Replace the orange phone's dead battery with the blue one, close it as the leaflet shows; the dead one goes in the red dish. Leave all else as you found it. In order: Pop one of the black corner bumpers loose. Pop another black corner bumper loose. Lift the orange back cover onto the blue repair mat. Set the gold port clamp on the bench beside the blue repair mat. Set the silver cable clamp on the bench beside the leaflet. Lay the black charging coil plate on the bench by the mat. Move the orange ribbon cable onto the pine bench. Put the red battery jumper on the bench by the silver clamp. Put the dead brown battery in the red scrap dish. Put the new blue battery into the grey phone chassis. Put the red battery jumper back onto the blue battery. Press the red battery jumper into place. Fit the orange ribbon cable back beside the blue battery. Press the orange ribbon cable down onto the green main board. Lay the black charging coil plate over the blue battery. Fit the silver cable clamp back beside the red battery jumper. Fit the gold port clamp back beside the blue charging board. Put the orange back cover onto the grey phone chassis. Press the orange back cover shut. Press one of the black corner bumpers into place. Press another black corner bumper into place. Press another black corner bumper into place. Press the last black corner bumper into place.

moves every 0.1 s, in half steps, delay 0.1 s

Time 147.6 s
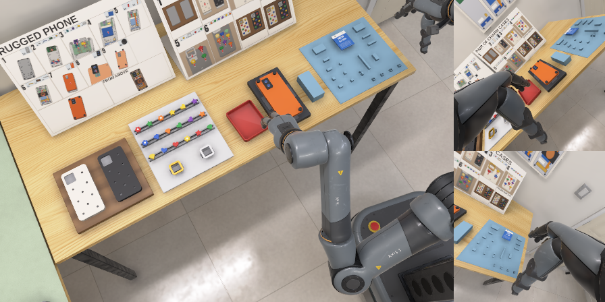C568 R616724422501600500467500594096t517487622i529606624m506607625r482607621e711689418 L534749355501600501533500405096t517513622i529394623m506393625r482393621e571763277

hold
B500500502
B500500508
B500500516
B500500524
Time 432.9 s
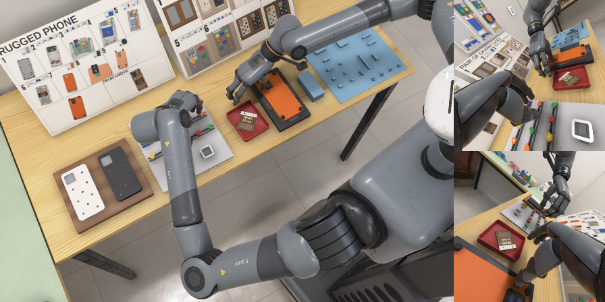C568 R513771400487599493415485450086t517497625i528599625m506599625r487540566e621694427 L473759381513598515463519409021t517472623i525434625m506435625r486434621e487734271

R540492412t500498499
R533496423
R528500436
R516508463
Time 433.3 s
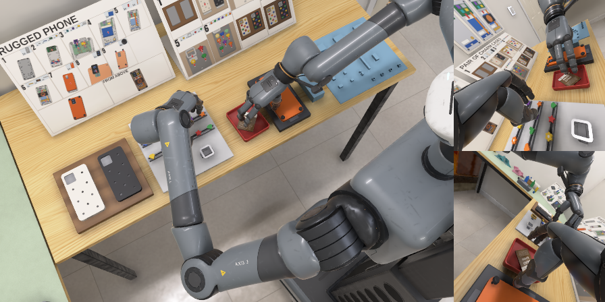C568 R520770383487599492415485450087t517495624i528599625m506599625r487540566e626694427 L473759380513598515463519409021t517472623i525434625m506435625r486434621e487734271

R506514487
R503510498
R504504499
R506500498
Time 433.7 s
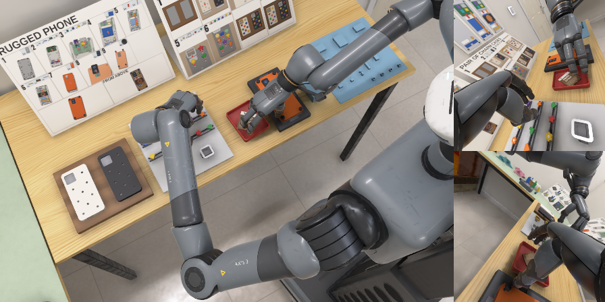C568 R522772381487599492415485450088t517495624i528599625m506599625r487540566e627696427 L473759380513598515463519409021t517472623i525434625m506435625r486434621e487734271

R506500498
R506500498
R506500498
R506500498
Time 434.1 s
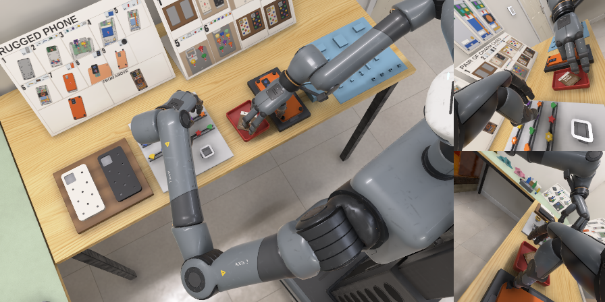C568 R523772381487599492415485450087t516495624i528599625m506599625r487540566e627696427 L473759380513598515463519409021t517472623i525434625m506435625r486434621e487734271

R506500498
R504496499
R503492501t502498500
R500488500500500500500
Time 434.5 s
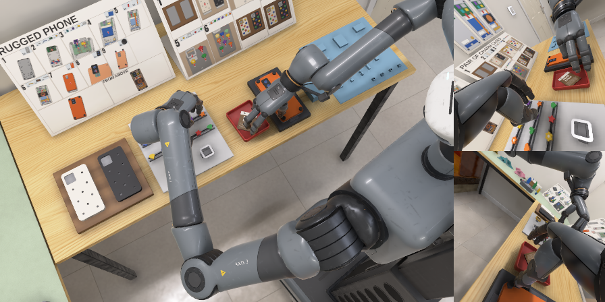C568 R524771381488599492415485450087t516496624i528599625m506599625r487540566e628696427 L473759380513598515463519409021t517472623i525434625m506435625r486434621e487734271

R500486507
R510486544
R520490582t499500500
R526490602
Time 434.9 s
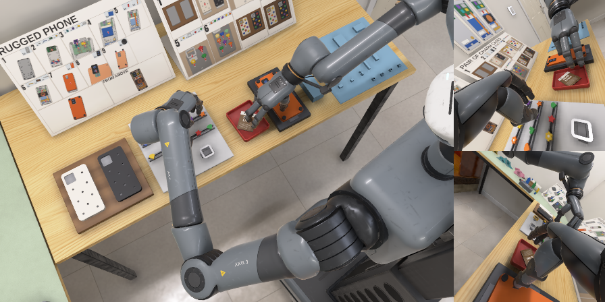C568 R525768387487599492415485449088t517494624i528599625m506599625r487540566e630692427 L473759380513598515463519409021t517472623i525434625m506435625r486434621e487734271

R525490596
R516492557
hold
hold
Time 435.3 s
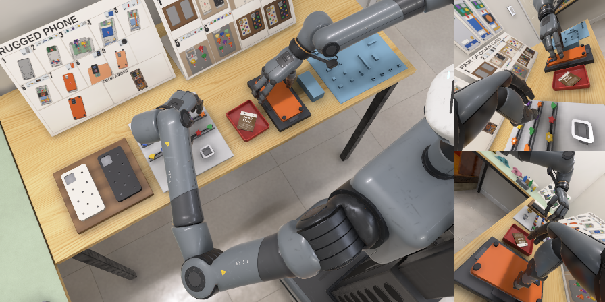C568 R529767403487599492415485450088t516494624i528599625m506599625r487540566e637687427 L474759381513598515463519409021t517472623i525434625m506435625r486434621e487734271

R500500500
hold
R502500496
R516504473
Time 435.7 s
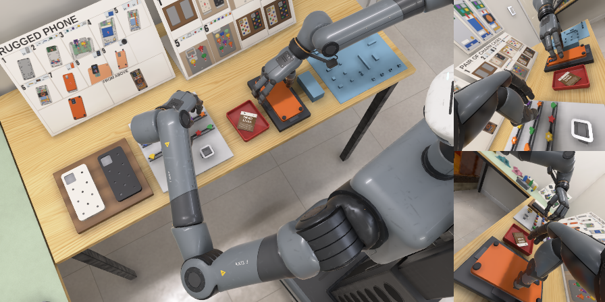C568 R530767403487599492415485450088t516494624i528599625m506599625r487540566e637687427 L473759381513598515463519409021t517472623i525434625m506435625r486434621e487734271

R529510450e518484498
R537512440
R537512440502500499500
R528512455
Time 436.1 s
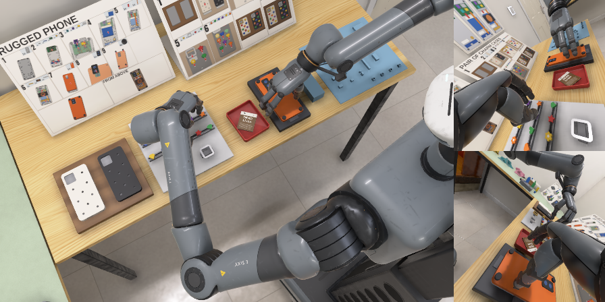C568 R537769391488599493415486449088t516494624i528599625m506599625r487540566e641686426 L473759380513598515463519409021t517472623i525434625m506435625r486434621e487735271

R516514473
R507516488498498501500
R502514496
R500514500500500500500
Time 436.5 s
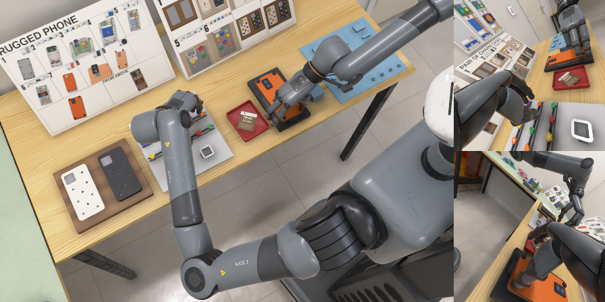C568 R539771388487599493415485449089t516494624i528599625m506599625r487540566e642688426 L473759380513598515463519409021t517472623i525434625m506435625r486434621e487735271

R500516500t500501500
R501520502t501502500
R501524502
Rt502503500
